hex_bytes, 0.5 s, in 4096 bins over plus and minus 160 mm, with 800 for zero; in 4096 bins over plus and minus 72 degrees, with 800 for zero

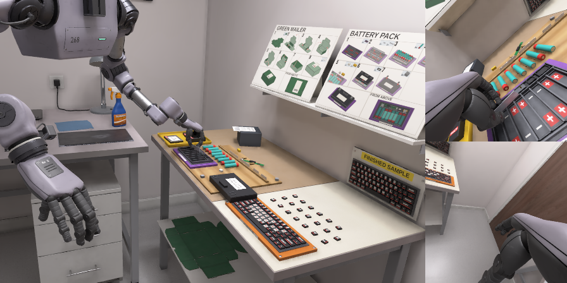R -253 377 591, 0 100 0, 92 0 -38, 96, tips 15 -12 123, 26 105 124, 5 106 125, -16 106 122, -40 102 103. L -48 547 1561, 7 99 9, -93 9 -37, 15, tips 15 -32 124, 22 -61 125, 5 -62 125, -11 -41 65, -27 -37 59. Base. Camera 593, 2 32 95, 100 -6 0

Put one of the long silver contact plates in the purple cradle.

8008008008008008000008008008008008008008008008008008008008008008008967DA7D97CF90A7B2DC38007E47FF8008008008008117F7800800800800800800800800800
